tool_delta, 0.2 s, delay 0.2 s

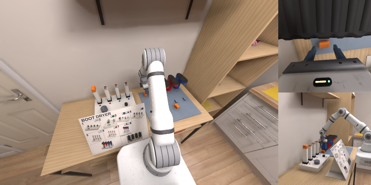R 64 702 676, 13 99 2, 22 -1 -97, 60. Base. Head -17 47. Camera 792, 0 73 68, 100 0 0

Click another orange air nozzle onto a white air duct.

R499499515501500501500 B500500500
